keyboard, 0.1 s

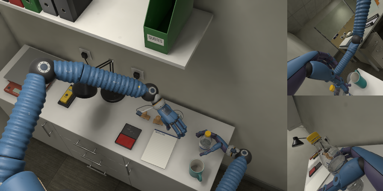R 222 1647 710, -99 14 -7, -7 2 100, 104, tips 15 -18 142, 23 101 142, 6 101 142, -10 101 137. L 69 1414 678, 27 93 -25, -65 37 67, 70, tips 14 1 143, 23 -84 142, 6 -84 142, -10 -84 138. Camera 1741, -5 84 53, 100 5 0

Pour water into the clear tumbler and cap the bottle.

R> d8 r2 w2
